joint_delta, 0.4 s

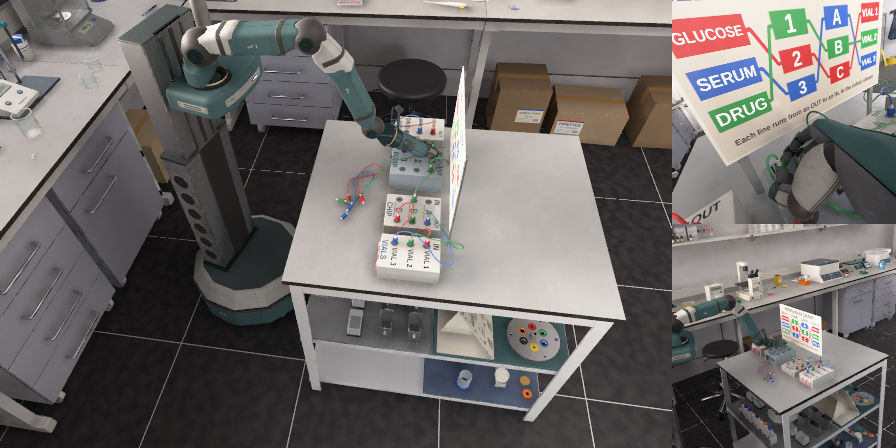R joints -15 76 79 -37 69, 755 225 90, 44 70 -56, 84 -55 -2, 1, tips 18 35 106, 20 56 109, 6 45 63. Torso joints 822. Base. Camera 1009 -1028 1173, -30 58 -76, 91 41 -5

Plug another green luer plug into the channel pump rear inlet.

R500501507491500499t501517490i502483488m500500500 B500500500
